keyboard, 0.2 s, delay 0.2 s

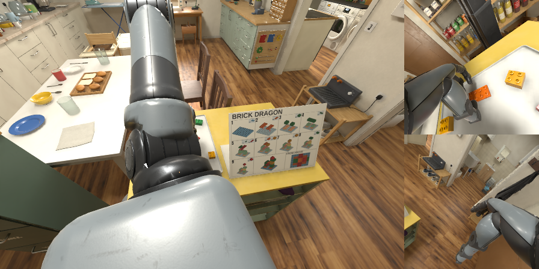R 546 196 73, 0 100 0, 95 0 32, 96, tips 17 -13 122, 29 106 123, 6 107 125, -18 107 121. L -55 611 364, -1 100 0, -29 0 96, 25, tips 17 -17 107, 27 -75 109, 6 -44 75, -13 -40 67. Base. Head 71 49. Camera 1510, 0 75 66, 100 0 0

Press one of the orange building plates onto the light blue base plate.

L> f3 s2
